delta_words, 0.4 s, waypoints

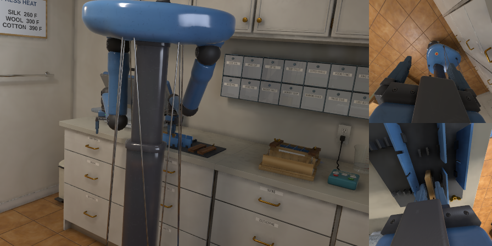R -41 531 2122, 0 100 0, -54 0 -84, 24. L -410 499 1912, 0 100 0, 99 0 11, 94. Base. Camera 591, 2 21 98, 100 -9 0

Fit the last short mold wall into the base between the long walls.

R down 9 tipaway 0 L away 1 tipaway 0 B500500500
